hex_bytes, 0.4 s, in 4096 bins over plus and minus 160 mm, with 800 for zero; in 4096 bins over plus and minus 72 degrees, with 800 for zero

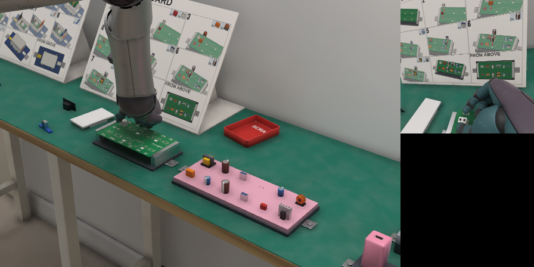R -171 669 1312, -57 68 47, 69 8 72, 7, tips 15 31 125, 15 62 126, 6 43 75, -10 41 66, -22 39 59. Camera 726, 0 48 88, 100 0 0

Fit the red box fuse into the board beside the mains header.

8817E77187F67AE7FFF428008127FA8017F47FA800800800800800800800800800
